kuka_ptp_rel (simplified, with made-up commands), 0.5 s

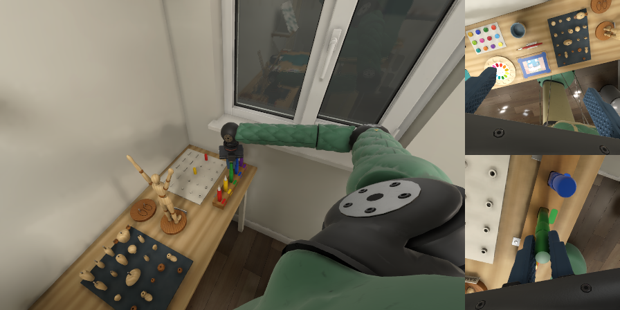R joints 37 64 -56 106 65 -81 69, 666 -446 936, 0 0 -100, -53 -85 0, 17. L joints 144 61 -115 120 123 -99 56, 563 308 1551, 0 0 -100, 0 -100 0, 110. Torso joints 889. Base. Head -37 43. Camera 128 -50 1653, 58 -43 -69, -60 -80 0

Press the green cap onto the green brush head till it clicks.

R: PTP_REL {A1 0.49, A2 -0.27, A3 -1.57, A4 -0.84, A5 -0.27, A6 1.05, A7 -0.02}
R: GRIP(29.7)
L: PTP_REL {A1 0.02, A2 -0.08, A3 0.03, A4 -0.14, A5 0.07, A6 -0.07, A7 -0.05}
SET_torso({t1 -1.3})
